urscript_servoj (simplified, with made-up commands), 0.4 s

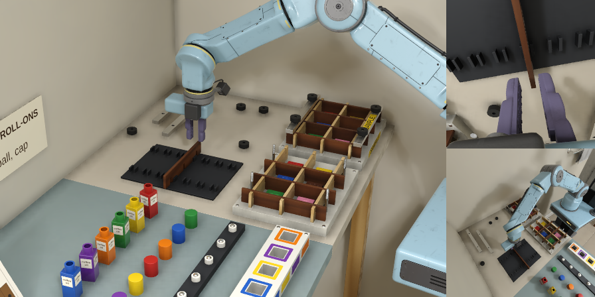R joints 2 55 23 69 -41 71 -95, 696 101 65, 0 0 -100, 99 13 0, 18. Torso joints 455. Camera -123 1366 855, 45 -75 -48, -86 -52 1
servoj([0.0405, 0.9677, 0.3979, 1.1978, -0.7152, 1.2317, -1.6567])
rq_move(191)
set_torso([0.455])

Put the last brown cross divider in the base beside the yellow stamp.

servoj([0.0103, 1.0147, 0.3903, 1.1701, -0.7167, 1.2077, -1.6272])
